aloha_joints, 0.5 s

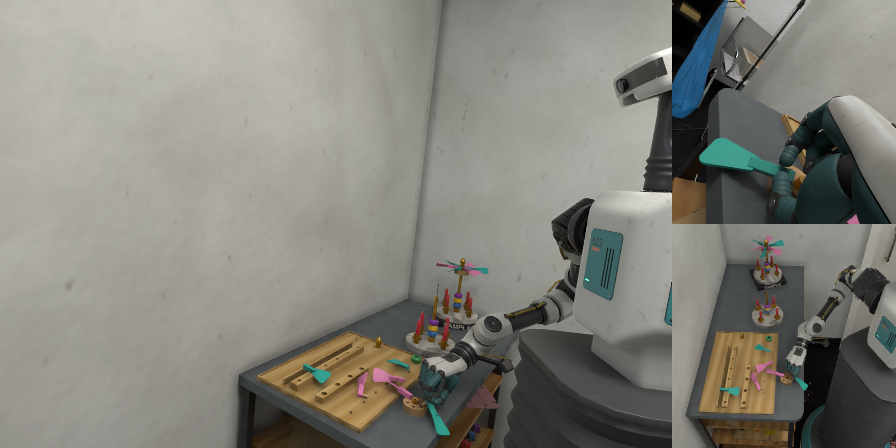R joints -43 44 126 84 -17 -58, 275 -215 30, 39 31 -87, 67 55 50, 1, tips 17 34 107, 19 55 108, 7 45 63, -10 43 56, -22 42 51. Torso joints 457. Base. Camera 471 679 545, 7 -99 -12, -99 -9 9
[-0.755, 0.764, 2.204, 1.470, -0.288, -1.014, 0.01, 0.017, 0.034, 0.107, 0.019, 0.055, 0.108, 0.007, 0.045, 0.063, -0.010, 0.043, 0.056, -0.022, 0.042, 0.051, 0.457, 0.000, 0.000, 0.000]

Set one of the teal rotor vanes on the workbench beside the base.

[-0.706, 0.726, 2.237, 1.172, -0.463, -0.657, 0.00, 0.018, 0.041, 0.104, 0.020, 0.049, 0.105, 0.007, 0.045, 0.063, -0.010, 0.043, 0.056, -0.022, 0.042, 0.051, 0.457, 0.000, 0.000, 0.000]
